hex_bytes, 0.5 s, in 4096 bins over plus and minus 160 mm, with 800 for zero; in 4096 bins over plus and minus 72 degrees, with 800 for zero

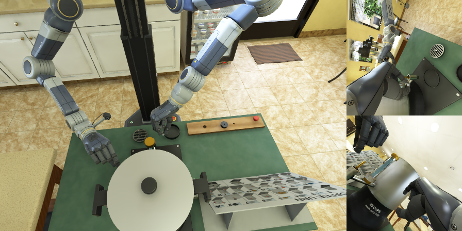R -218 621 240, 47 61 -64, 53 -77 -35, 27, tips 15 18 124, 15 76 125, 6 43 74, -10 40 66, -22 39 60. L -52 609 364, 3 89 -45, 100 0 7, 2, tips 15 -34 125, 16 -57 126, 6 -45 67, -10 -42 59, -22 -40 54. Base. Camera 807, -1 81 59, 100 2 0

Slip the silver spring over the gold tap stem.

7FC7FC7FB800800800B948008008008008008008008008008008008008008008006FC5F57C47A37FE75DFE680080080080080080080180C80A800800800800800800800800800
